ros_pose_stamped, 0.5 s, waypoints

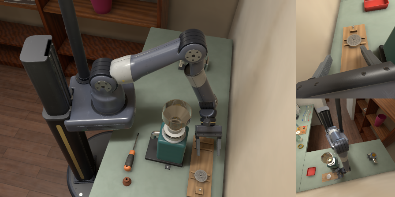R 486 -223 76, -5 -81 -58, -100 6 1, 77. Base. Camera 179 -751 1164, 5 61 -79, 100 -6 1
pose: {position: {x: 0.4860, y: -0.2230, z: 0.0762}, orientation: {x: 0.610, y: -0.646, z: 0.312, w: 0.335}}
gripper: {position: 0.0772}
base: {forward: 0.0000, left: 0.0000, turn_left: 0.000}

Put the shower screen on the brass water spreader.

pose: {position: {x: 0.4535, y: -0.2849, z: 0.0671}, orientation: {x: 0.538, y: -0.706, z: 0.277, w: 0.368}}
